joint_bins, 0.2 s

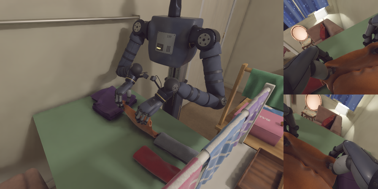R joints 21 18 -55 122 -9 -89 71, 453 -13 948, 18 22 -96, 98 -16 14, 7, tips 16 38 123, 20 60 125, 4 60 125, -12 54 122, -28 56 109. L joints 7 28 -22 125 22 -71 31, 475 126 954, 10 -26 -96, -98 16 -14, 5, tips 16 -39 123, 22 -59 125, 4 -59 125, -12 -54 122, -28 -56 109. Torso joints 789. Base. Camera 909 486 1441, -66 -54 -53, -65 76 3

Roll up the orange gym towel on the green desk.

136 125 133 136 130 117 121 0 128 128 128 128 128 128 128 128 128 128 128 128 128 128 128 138 126 130 135 128 120 130 0 128 128 128 128 128 128 128 128 128 128 128 128 128 128 128 128 128 128 128
